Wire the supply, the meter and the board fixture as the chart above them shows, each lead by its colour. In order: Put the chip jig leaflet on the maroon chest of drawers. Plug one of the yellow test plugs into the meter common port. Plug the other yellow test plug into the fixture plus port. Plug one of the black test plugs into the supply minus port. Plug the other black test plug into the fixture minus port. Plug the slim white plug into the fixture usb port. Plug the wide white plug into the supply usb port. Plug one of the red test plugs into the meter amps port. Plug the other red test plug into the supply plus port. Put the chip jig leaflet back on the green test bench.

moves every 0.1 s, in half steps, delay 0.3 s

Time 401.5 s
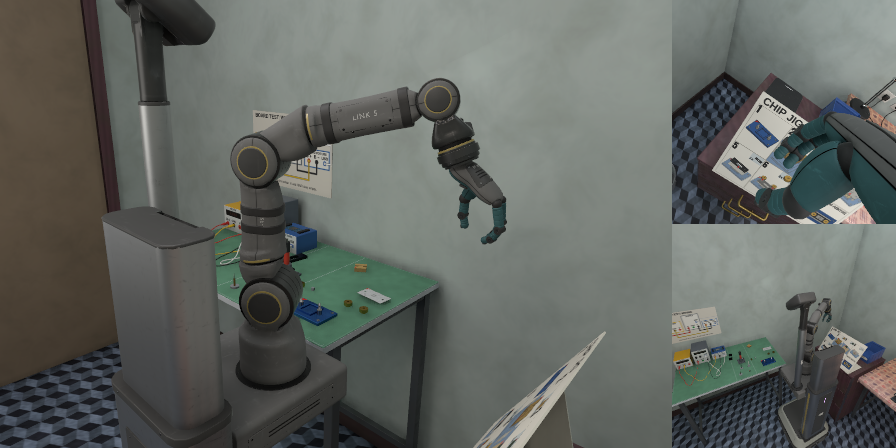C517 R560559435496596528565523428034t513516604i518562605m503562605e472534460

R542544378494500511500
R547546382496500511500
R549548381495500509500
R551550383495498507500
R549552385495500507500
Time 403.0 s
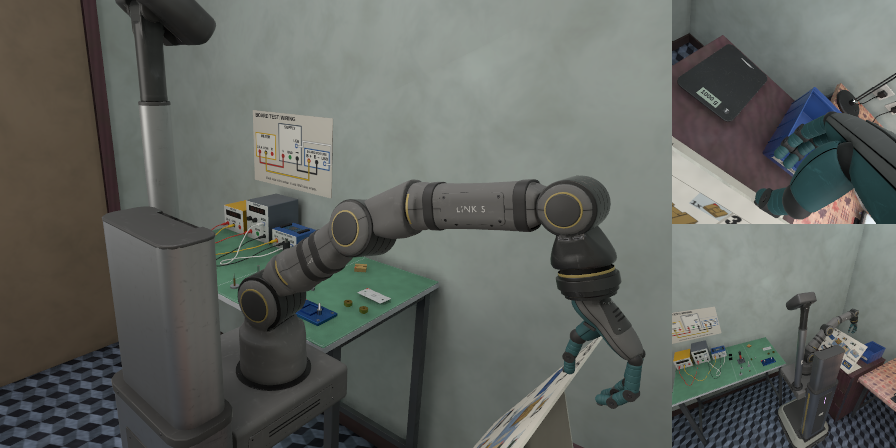C517 R579585378481596522563529427034t513516604i518562605m503562605e513556434

hold
hold
R502498502
hold
hold
R500498502
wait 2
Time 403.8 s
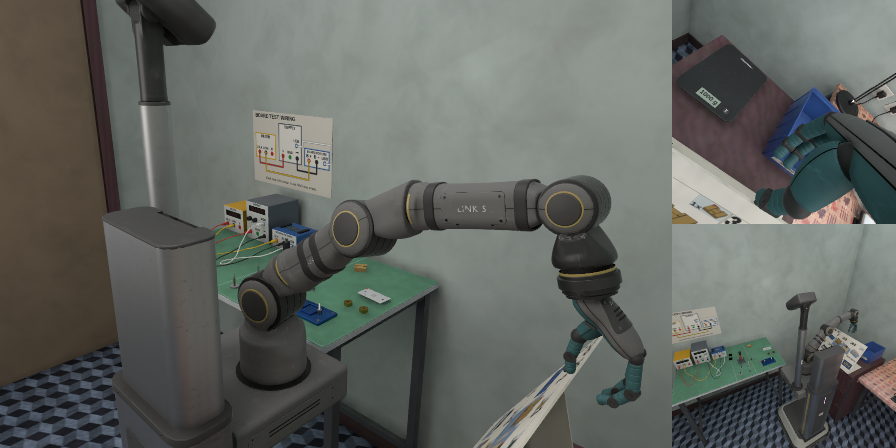C517 R579585378481596522562529427034t513516604i518562605m503562605e513556434

R490516512503500504500
R477536522507500505500
R468556531512500510500
R468562531516500512500
R475558524514500512500
R482546517
R490526512
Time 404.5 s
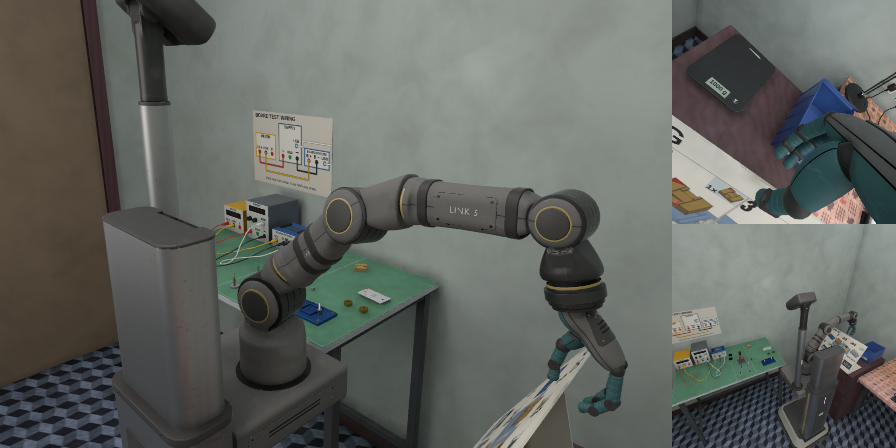C517 R575593382477593527561536429034t513516604i518562605m503562605e510551438

Re491494497
R499502504500500502500
hold
hold
Rt500502500i500498500m500497500
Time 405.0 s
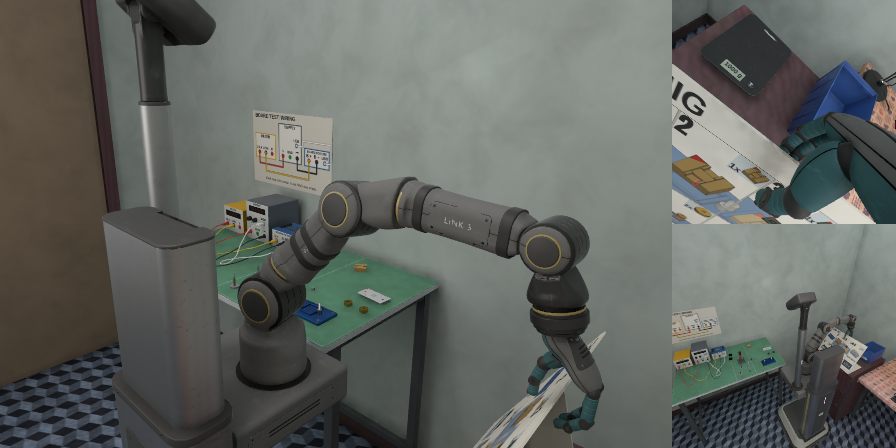C517 R572599384474591531560540431034t513516604i518562605m503562605e508550438

Rt500504500i500495500m500495500
Rt500504500m500495500
Rt500504500i500495500m500495500
Rt500504500i500495500m500495500
Ri500495500m500495500
Rt500504500i500495500m500495500
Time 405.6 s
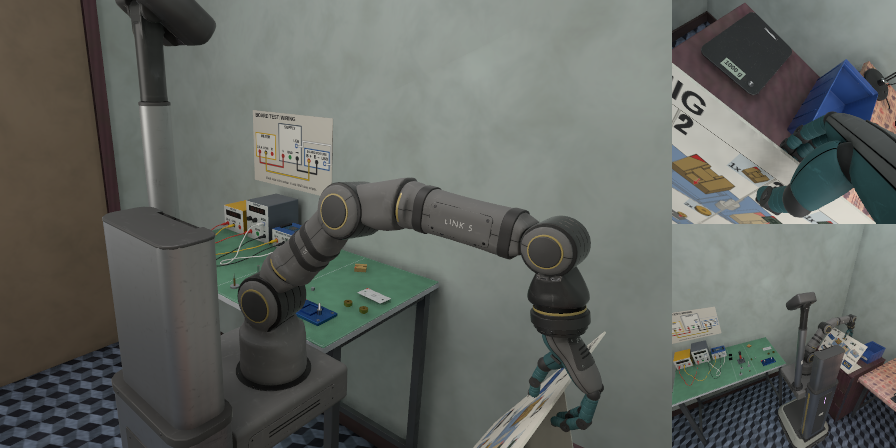C517 R572599384473591531559541431026t513519604i518558605m503557605e508550438

Rt500504500i500495500m500495500
Rt500504500i500495500m500495500
Rt500504500i500495500m500495500
Rt500504500i500495500m500495500
Rt500504500i500495500m500495500
